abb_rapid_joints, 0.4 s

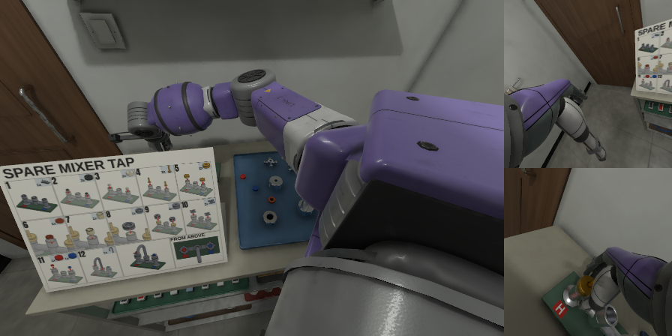R joints 114 45 -103 76 56 -67 81, 648 -325 91, -1 0 -100, 79 -62 0, 44, tips 15 17 124, 24 76 125, 6 77 125, -10 40 62. L joints 101 80 -40 131 84 -95 47, 401 291 319, 0 0 -100, -100 0 0, 96, tips 15 12 123, 21 -106 124, 4 -106 125, -13 -107 122. Torso joints 443. Base. Head -60 43. Camera 123 -72 483, 37 -64 -68, -86 -51 0
T_ROB_R: MoveAbsJ [114.4,44.9,-103.2,76.4,55.6,-67.4,80.9], vmax, fine, tool0;
T_ROB_R: g_MoveTo 44.3;
T_ROB_R: Set_thumb [14.8,17.1,124.3];
T_ROB_R: Set_index [24.3,76.3,125.5];
T_ROB_R: Set_middle [6.2,76.6,125.1];
T_ROB_R: Set_ring [-10.0,39.9,62.4];
T_ROB_L: MoveAbsJ [101.4,79.7,-39.6,130.6,84.4,-95.5,47.1], vmax, fine, tool0;
T_ROB_L: g_MoveTo 96.0;
T_ROB_L: Set_thumb [15.1,12.0,123.1];
T_ROB_L: Set_index [21.1,-105.7,124.2];
T_ROB_L: Set_middle [4.0,-106.2,125.3];
T_ROB_L: Set_ring [-12.5,-106.9,121.5];
Set_torso [443.1];
Set_base [0.0,0.0,0.0];
Set_head [-59.5,42.5];

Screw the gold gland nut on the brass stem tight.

T_ROB_R: MoveAbsJ [113.0,52.6,-101.8,73.2,80.5,-42.3,21.1], vmax, fine, tool0;
T_ROB_R: g_MoveTo 45.9;
T_ROB_R: Set_thumb [15.2,16.3,124.7];
T_ROB_R: Set_index [24.3,76.9,125.5];
T_ROB_R: Set_middle [6.2,76.6,125.6];
T_ROB_R: Set_ring [-10.0,39.9,65.4];
T_ROB_L: MoveAbsJ [100.9,79.8,-39.9,130.7,84.1,-95.1,47.1], vmax, fine, tool0;
Set_torso [445.4];
Set_base [0.1,0.1,0.0];
Set_head [-59.4,42.5];
